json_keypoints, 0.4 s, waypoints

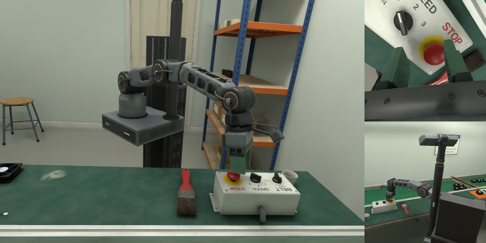R 174 672 122, 4 22 -97, 98 20 8, 50. Camera 694 879 426, -72 -61 -33, -66 75 7
{"arm": {"points": [169.5, 645.1, 238.6, 139.6, 664.7, 118.7, 208.3, 679.0, 124.6]}}

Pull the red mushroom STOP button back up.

{"arm": {"points": [186.9, 643.1, 214.7, 169.1, 656.8, 94.6, 213.6, 665.8, 97.7]}}
